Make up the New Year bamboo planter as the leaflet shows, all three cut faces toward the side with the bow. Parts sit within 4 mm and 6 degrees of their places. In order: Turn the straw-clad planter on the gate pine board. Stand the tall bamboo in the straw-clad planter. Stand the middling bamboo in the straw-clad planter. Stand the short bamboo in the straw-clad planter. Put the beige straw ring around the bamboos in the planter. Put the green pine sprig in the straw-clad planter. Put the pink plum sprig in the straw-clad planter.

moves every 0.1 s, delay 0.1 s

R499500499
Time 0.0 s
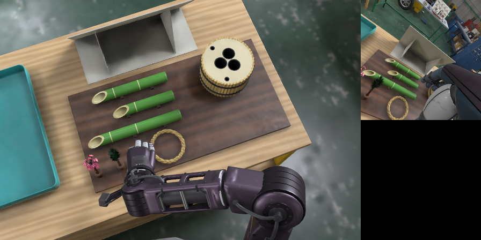C572 R479743303500600500489500599081t513490603i518589604m503590605r489590602l476588586e547678276

hold
Ri501500500r500491501l500498501
Rm501500500r500464495l502480506
Ri502500500m502500500r502446473l505455497
Rr502455456l506448474
Rl504465460
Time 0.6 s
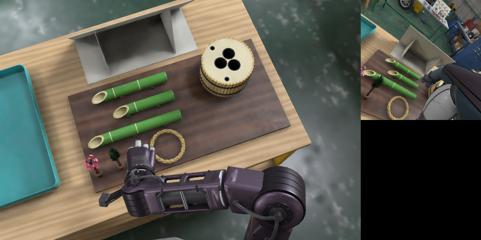C572 R479743303500600500489500599081t513490603i519589604m505590605r490544589l479556590e547678276

hold
Rl500499486
Rr500500498l501500498
R499497500r500500498l501500498
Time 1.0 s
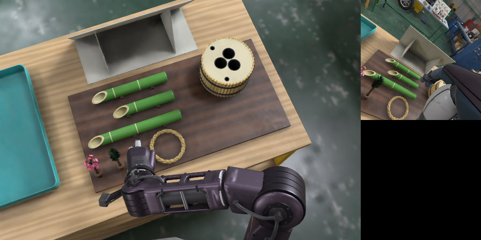C572 R479743303500600500489500599081t513489603i520589604m505590605r491533559l482532552e547678276

R499491500e500492500
R499483499r500500498l500500499e500483500
R499476499l500500499e500477500
R499472499e501476499
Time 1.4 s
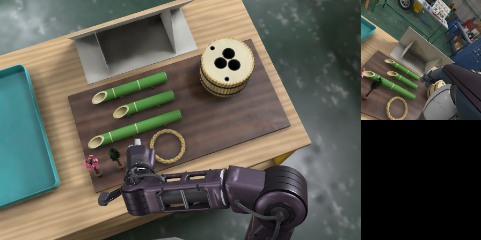C572 R479738303500600500489500599081t513489603i520589604m505590605r491533557l482532551e547673276

R499474500r500500499e501476499
R499476499l500501500e500476499
R499477499r500501499e499477500
R499476499e500477500
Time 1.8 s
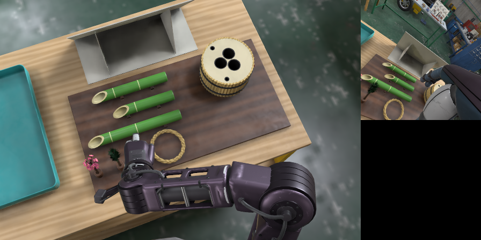C572 R479728303500600500489500599081t513489603i520589604m505590605r491533556l482533550e547663275

R499478500e500477501
R499480500e499478501
R499485499e498480502
R499492499e498488502
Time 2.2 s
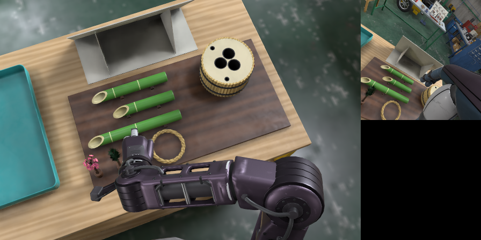C572 R479719303500600500489500599081t513489603i520589604m505590605r491534556l482533550e547654276

hold
hold
hold
hold
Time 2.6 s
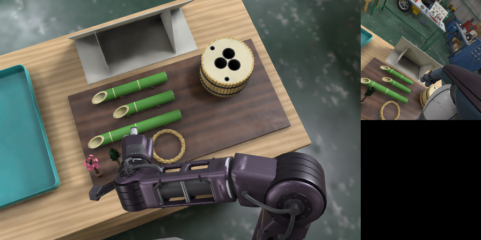C572 R479718303500600500489500599081t513489603i520589604m505590605r491534556l482533550e547653276

hold
B500499502
B500497508
B500493517
B500489528
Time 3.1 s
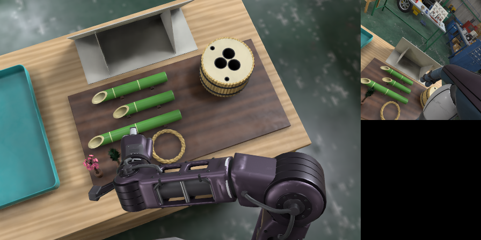C572 R478718303500600500487500599081t513489603i520589604m505590605r491534556l482533550e547653277

B500485537
B500481546
B500478554
B500475562
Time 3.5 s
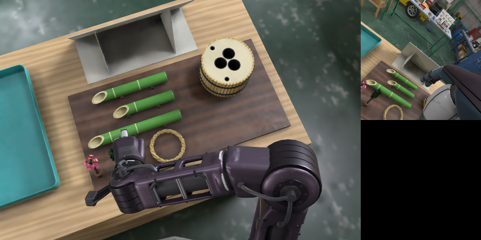C572 R474718301500600500475500597081t513489603i520589604m505590605r491534556l482533550e544653284

B500473566
B501471573
B501469577
B501468579
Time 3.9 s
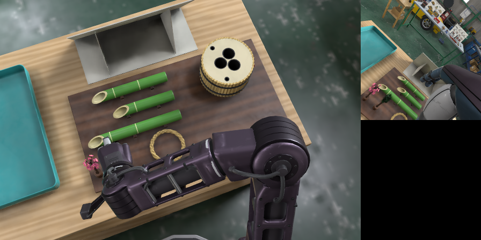C572 R467718296500600500456500590081t513489603i520589604m505590605r491534556l482533550e539653295

B501467582
B501467582
B501468580
B501469578
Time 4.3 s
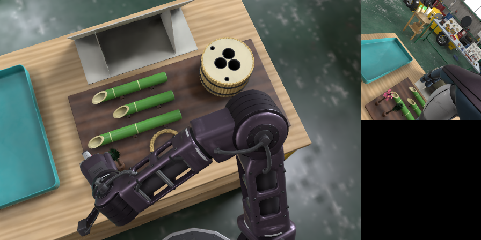C572 R459718289500600500436500577081t513489603i520589604m505590605r491534556l482533550e530653305

B501470575
B500471571
B500473565
B500476560
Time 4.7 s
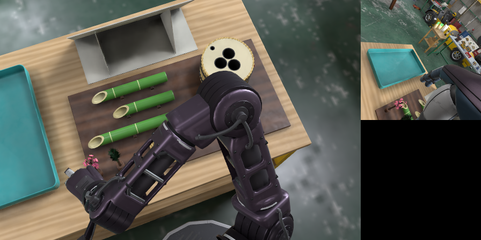C572 R454718281500600500420500561081t513489603i520589604m505590605r491534556l482533550e520653312

B500480551
B500483543
B500486534
B500490525
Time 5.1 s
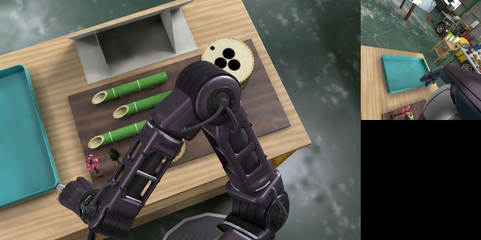C572 R452718276500600500412500548081t513489603i520589604m505590605r491534556l482533550e513653315

B500494514
R500499498
hold
hold
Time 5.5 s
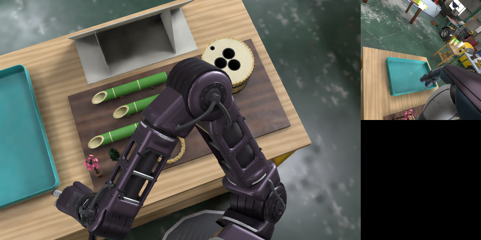C572 R452718274500600500411500545081t513489603i520589604m505590605r491534556l482533550e512653316

hold
hold
R501501507498503500500
R501502516495505501500
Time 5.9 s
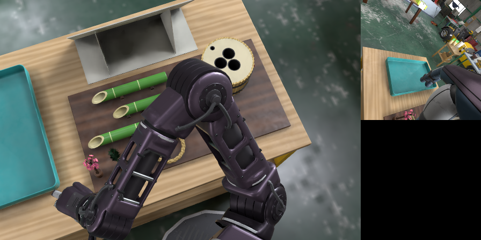C572 R452718274500600499411500545081t513489603i520589604m505590605r491534556l482533550e512653317

R502503528491509502500
R503504537488511502500
R505505543487513502500
R505505544487514502500e529520534
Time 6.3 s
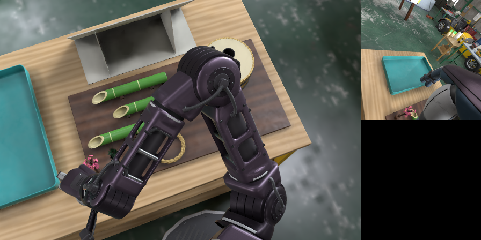C572 R453719286497599486417505556081t513489603i520589604m505590605r491534556l482533550e520660330

R504504543488515503500
R504504542488515503500
R505505543488515503500
R505506545488515503500
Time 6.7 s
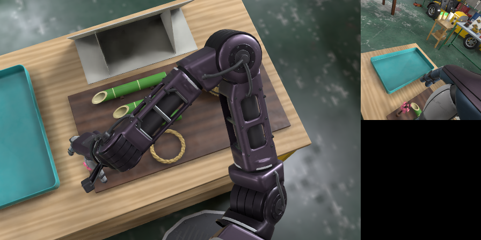C572 R454721304489595470430514570081t513489603i520589604m505590605r491534556l482533550e532669342

R506506545488515503500
R506505543489515503500e528524516
R506505543489516502500e527522513
R506505542489516502500e525520510
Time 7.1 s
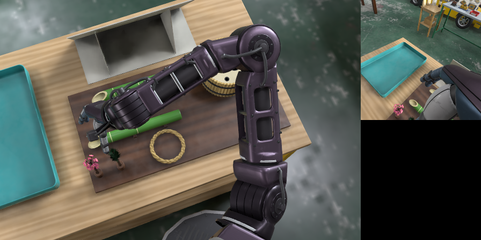C572 R456723322477588458445524580081t513489603i520589604m505590605r491534556l482533550e543680349

R507505542489516503500
R507505543489516503500
R508505542490516503500
R508505542490516502500e515523506
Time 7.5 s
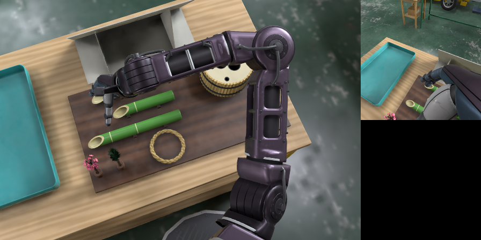C572 R459725339464579451462536586081t513489603i520589604m505590605r491534556l482533550e552688352

R508505542490517502500
R508505542490517502500
R508505542490517502500
R509505542490517502500
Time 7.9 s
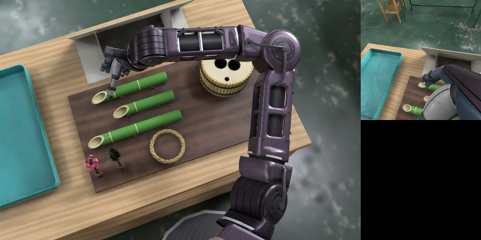C572 R462727357450571450481547586081t513489603i520589604m505590605r491534556l482533550e556695354

R509505541491517501500
R509504541491517501500
R509504541491517501500
R510504540491517500500e497499500
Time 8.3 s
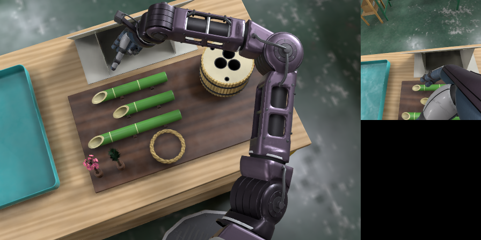C572 R465729374437563454500559581081t513489603i520589604m505590605r491534556l482533550e557698354

R510503539491518499500e494496500
R510502538491518499500
R511503536492518499500
R511503535492518498500
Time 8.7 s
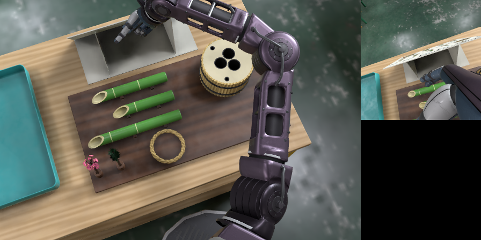C572 R469730391428558462519569570081t513489603i520589604m505590605r491534556l482533550e554697354

R511501534493518497500
R510501533493517497500
R510501529494516497500
R509501525495514497500
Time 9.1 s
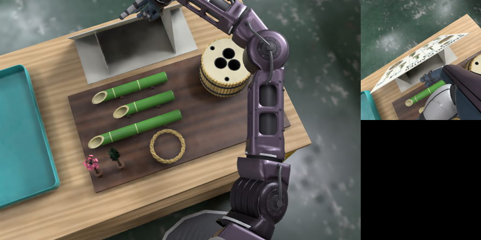C572 R474731405422557474536575556081t513489603i520589604m505590605r491534556l482533550e547696355

R507500519496511498500
R505500512497508498500
R502499505
hold
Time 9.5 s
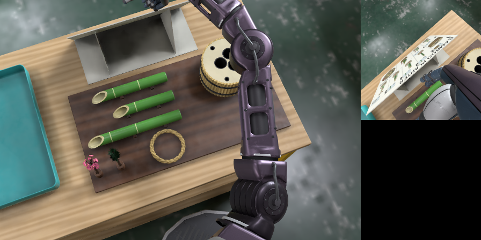C572 R476732413421558482546577546081t513489603i520589604m505590605r491534556l482533550e541695354

hold
hold
hold
hold
R501499497
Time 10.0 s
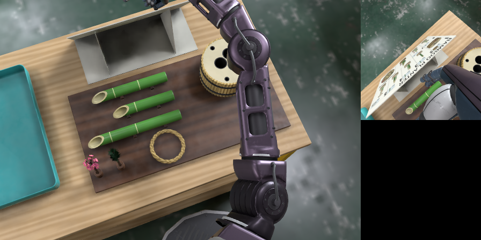C572 R476731413421558482546576546081t513489603i520589604m505590605r491534556l482533550e541695354

hold
hold
hold
hold
R500504498e499502499
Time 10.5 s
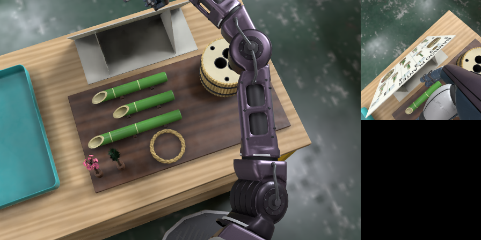C572 R476731413421558482546576546081t513489603i520589604m505590605r491534556l482533550e541695354

R500512498e499511499
R500521498e500520500
R500526499e501524501
R500523499e501522500
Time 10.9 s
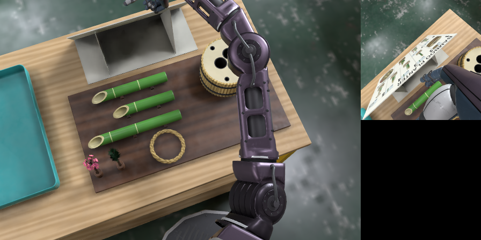C572 R476738412421558482546576546081t513489603i520589604m505590605r491534556l482533550e542702354

R500520498e500520500
R500516498e499520499
R500511498e498517499
hold
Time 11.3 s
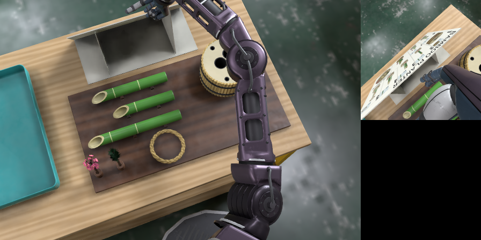C572 R476746413421558482546576546081t513489603i520589604m505590605r491534556l482533550e541709354

hold
hold
R501500498
hold
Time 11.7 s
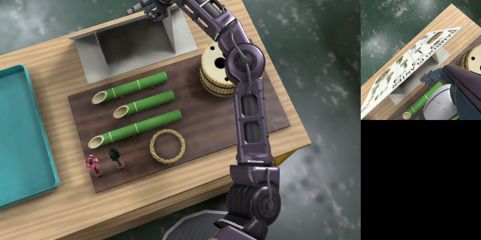C572 R476746412421558482546576546081t513489603i520589604m505590605r491534556l482533550e541710354

R502501499
R507506499503496499500
R513512499507492498500
R520518499510488497500
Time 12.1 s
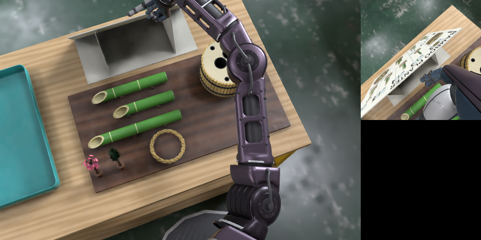C572 R479749413423560481544574551081t513489603i520589604m505590605r491534556l482533550e545711355

R524522500511487496500
R526523500511485494500
R526523500512485493500
R526522500512485493500
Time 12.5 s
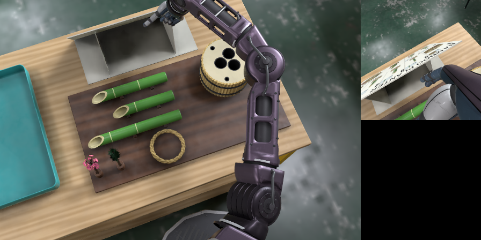C572 R489758413432569476537561570081t513489603i520589604m505590605r491534556l482533550e555716355

R527523499511485493500
R527523499510485492500
R526522500510485491500
R525521501510485491500
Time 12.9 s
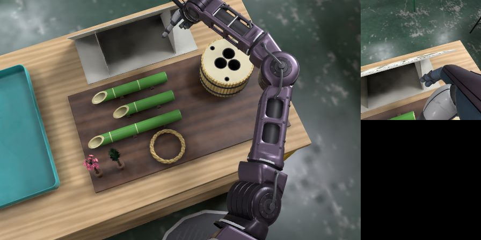C572 R500768413445579474527546584081t513489603i520589604m505590605r491534556l482533550e564721354

R526521501511485491500
R526521501511485491500
R525521501510486491500
R524520501510486490500
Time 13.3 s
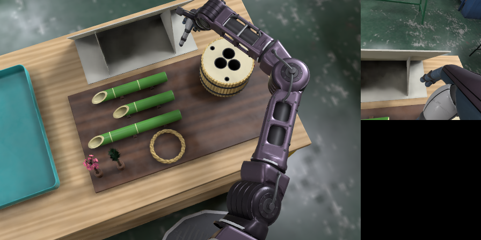C572 R511777414461589477513531594081t513489603i520589604m505590605r491534556l482533550e571726352

R525520500510486490500
R525520500510485490500
R525519500510486491500
R524518500510486490500
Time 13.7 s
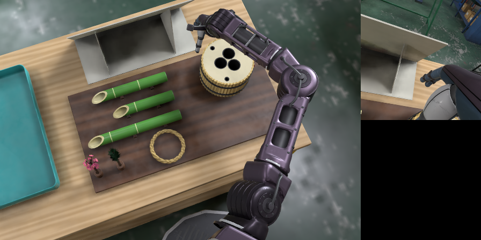C572 R522785415478596483497516599081t513489603i520589604m505590605r491534556l482533550e578731349

R523518499510486490500
R523518499510486490500
R521516499509487491500
R519514499508488492500
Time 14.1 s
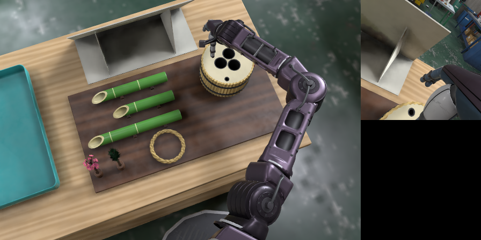C572 R533793416495600495477504597081t513489603i520589604m505590605r491534556l482533550e584734346

R514511499507490494500
R509507498
R503503499502498499500
R500500499
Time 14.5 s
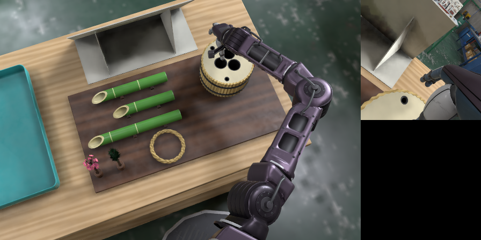C572 R536796416499600500470500595081t513489603i520589604m505590605r491534556l482533550e587735344

hold
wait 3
R498499500
hold
hold
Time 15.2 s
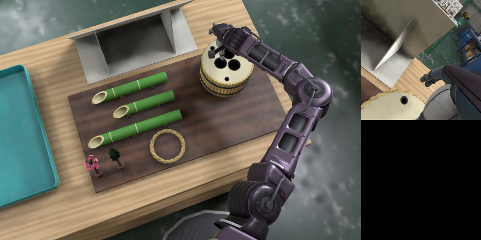C572 R536796416499600500470500595081t513489603i520589604m505590605r491534556l482533550e586735344

hold
R499508499500500499500
R499518499
R499525499e489493508
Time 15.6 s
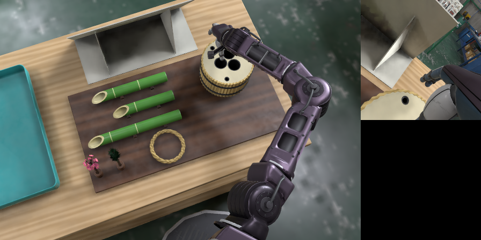C572 R536799416500600500470500595081t513489603i520589604m505590605r491534556l482533550e585735345

R499527499e486491509
R499523499
R499517499
R499509499
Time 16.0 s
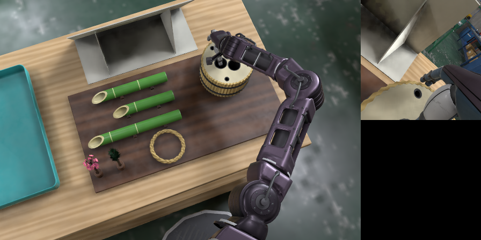C572 R536809416500600500470500595081t513489603i520589604m505590605r491534556l482533550e580732348

R499503498
hold
Rt500505501i500494501m500495500
Ri500492501
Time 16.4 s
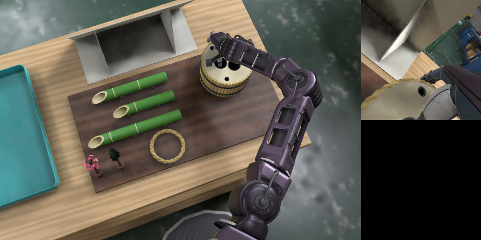C572 R535810416500600500470500595081t513492604i520586605m505587605r491534556l482533550e580732348

Rm500495500
Rt500506500i500495500m500495500
Rt500506500i500495500m500495500
Rt500506500i500495500m500495500
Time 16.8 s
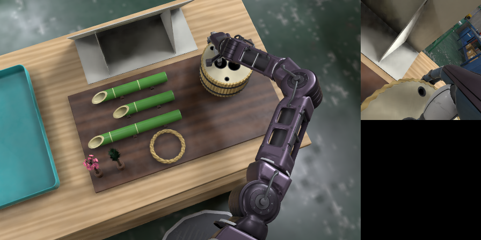C572 R535810416500600500470500595069t513499604i520578605m505582605r491534556l482533550e580732348

Rt500506500i500495500m500499500
Rt500506500i501500500
Rt500506500i500501500m500501500
Rt500506500i500496500m500497500
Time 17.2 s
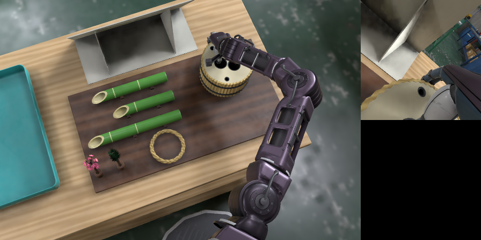C572 R535810416500600500470500595065t513503604i520578605m505582605r491534556l482533550e580732348

Rt501518499i499488500m500489499r500500498l500500498
Rt502530496i499482499m500482498
Rt502534494i498481499m500482498r500500497l501500498
R501498500500504500500t502536493i498480498m499481498l501500498
R503497501500508500500r500500498
